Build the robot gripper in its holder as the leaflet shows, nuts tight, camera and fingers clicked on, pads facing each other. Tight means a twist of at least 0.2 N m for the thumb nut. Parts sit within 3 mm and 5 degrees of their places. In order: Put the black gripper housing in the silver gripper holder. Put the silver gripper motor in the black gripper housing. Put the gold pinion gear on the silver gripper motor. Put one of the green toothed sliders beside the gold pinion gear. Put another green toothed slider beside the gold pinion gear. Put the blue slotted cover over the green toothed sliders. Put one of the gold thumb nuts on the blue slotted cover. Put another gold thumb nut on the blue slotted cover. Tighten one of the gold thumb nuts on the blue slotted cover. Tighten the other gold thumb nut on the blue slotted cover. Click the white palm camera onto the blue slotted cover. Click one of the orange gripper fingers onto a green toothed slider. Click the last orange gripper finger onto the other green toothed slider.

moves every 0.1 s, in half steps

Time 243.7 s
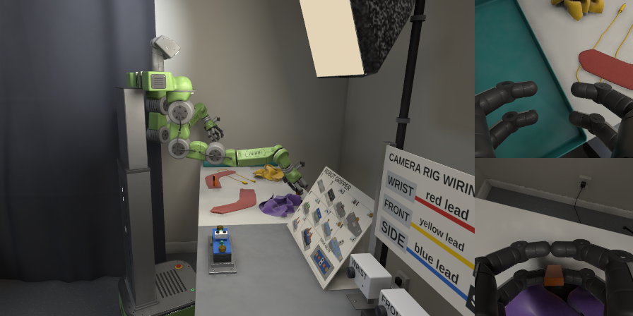C514 R583637632553581523539500408000t518490627i518505626m482514630r482485630e472585614 L466602787554582480464500407034t518525631i518475630m482475630r482525630e401573733

R496414501494490500500m500497500
R494406503490482501500m500496499r500505499
R494428506483468502500i500501500m500495498r500505498
R491460508473456504500r500505497
R490482510469448505500m500494498r500506497
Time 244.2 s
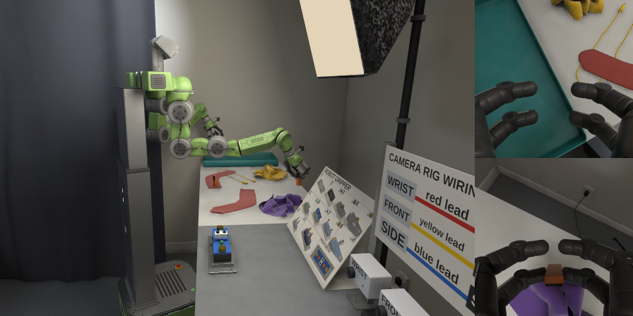C514 R582618633549584524555491417009t518488631i518512631m482515632r482485633e476577614 L466602787554582480464500407034t518525631i518475630m482475630r482525630e401573733

R490490510469446505500m500494497r500506497
R488492511469444505500m500493497r500506497
R486492511467444504500m500493496r500506496
R487492510469444502500r500507496
R488492511470444504500m500492496r500507496
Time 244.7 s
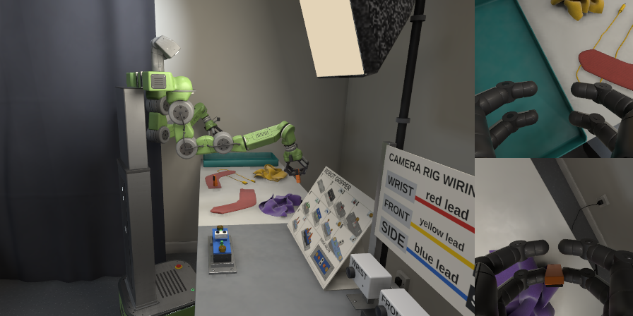C514 R579615636534592518590473467009t518488631i518513631m482515632r482485631e482572617 L466602787554582480464500407034t518525631i518475630m482475630r482525630e401573733

R487494512472442508500m500492496
R488492511473442507500r500508496
R488492511476442507500
R488492511477440508500m500491495r500509495
R487492510477440511500
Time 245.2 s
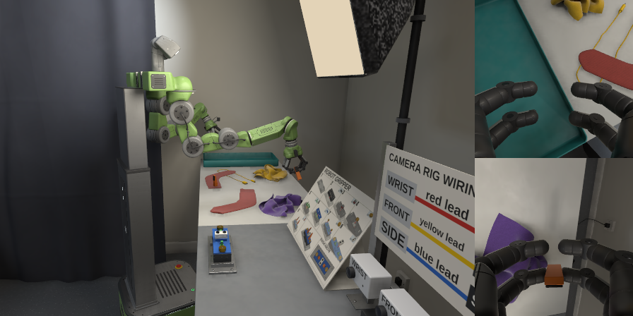C514 R576614639522597510595476520009t518488631i518513631m482515631r482485631e488568621 L466602787554582480464500407034t518525631i518475630m482475630r482525630e401573733

R487494510479440509500m500490495
R488494511479440509500r500509495
R487494512477442508500m500490495r500510495
R487492512479442509500
R487492510480440511500m500489495
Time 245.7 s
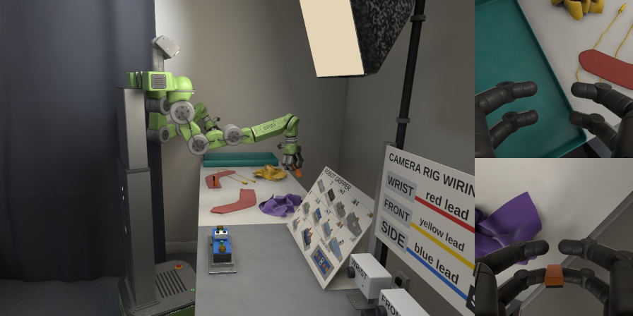C514 R572613642510599497565496576009t518488631i518513631m482514631r482486631e492564626 L466602787554582480464500407034t518525631i518475630m482475630r482525630e401573733

R487492510483440514500
R488494511483440517500m500489494r500511494
R488494511483440517500
R486494511484440518500m500488494
R486494511484440518500r500512494
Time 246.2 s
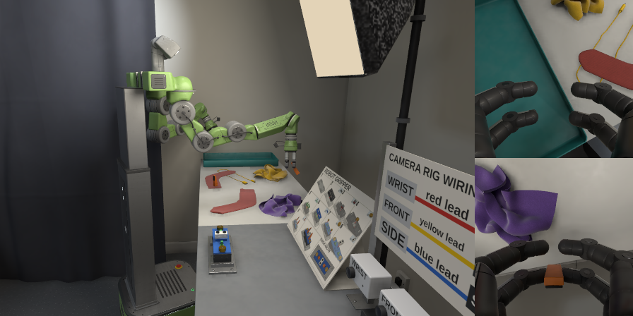C514 R569612645502599485518515597009t518488631i518513631m482514631r482486631e496560632 L466602787554582480464500407034t518525631i518475630m482475630r482525630e401573733

R488492511486440517500
R487494512486440517500m500487494
R486494511484442518500r500513494
R486494511484442521500m500487493r500513493
R486494511485442522500
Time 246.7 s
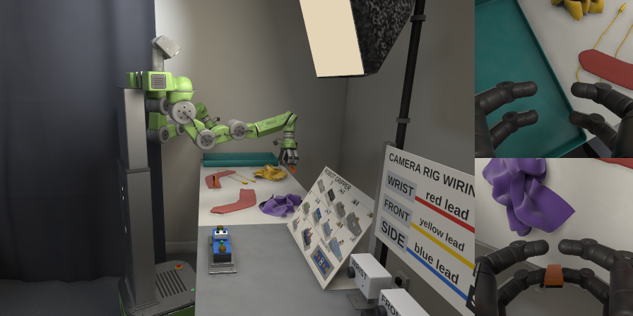C514 R566610648497595468455527585009t518488631i518513631m482514631r482486631e497560638 L466602787554582480464500407034t518525631i518475630m482475630r482525630e401573733

R487494510485442525500
R487494510485444528500m500486493r500514493
R486494511487444529500
R486494511488444528500
R487494510487446527500m500486492r500515492
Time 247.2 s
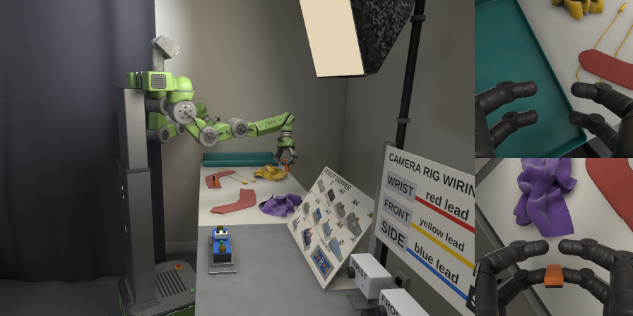C514 R563609651494589455415520550009t518488631i518513631m482514631r482486631e497559645 L466602787554582480464500407034t518525631i518475630m482475630r482525630e401573733

R487494510485448525500
R486496508488454522500m500485492
R487498507491462520500e490502513
R491498503493472515500r500516492e493500510
R493496501496480510500e497502508
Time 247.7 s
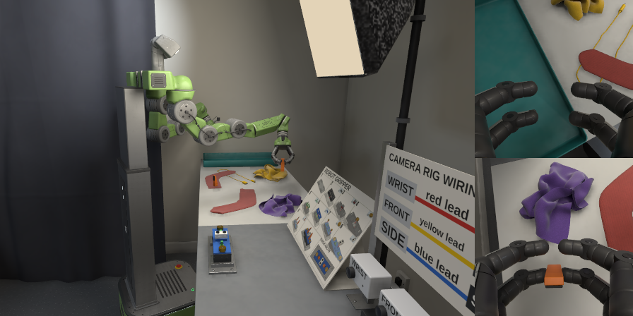C514 R560608653498583444400503508009t518488631i518513631m482514631r482486631e495560649 L466602787554582480464500407034t518525631i518475630m482475630r482525630e401573733

R494498500498488504500m500484491r500516491
R499498499
hold
R499498499500502500500r500517491
hold
